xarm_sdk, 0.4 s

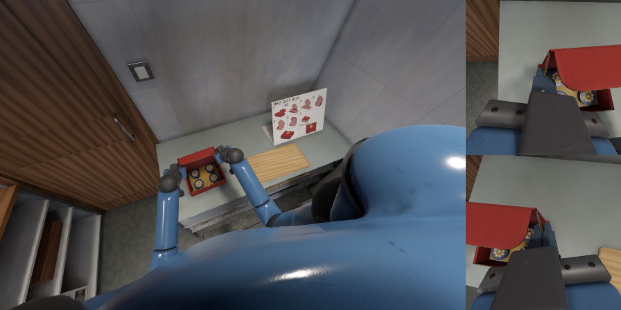R 563 -112 180, 66 19 -73, 33 -94 5, 6. L 546 102 178, 68 -9 -72, -18 -98 -5, 2. Base. Camera 95 -25 897, 50 -19 -84, -35 -94 0
right.set_servo_cartesian([563.3, -112.3, 180.4, 176.4, -43.4, 21.6])
right.set_gripper_position(56)
left.set_servo_cartesian([545.7, 101.9, 178.5, -175.8, -43.5, -13.5])
left.set_gripper_position(19)
base.move(0.0, 0.0, 0.0)

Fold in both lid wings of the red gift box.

right.set_servo_cartesian([555.0, -102.6, 175.8, 181.4, -47.4, 2.1])
right.set_gripper_position(0)
left.set_servo_cartesian([538.6, 90.7, 172.8, -180.6, -47.4, 5.9])
left.set_gripper_position(4)
base.move(0.0, 0.1, 0.0)
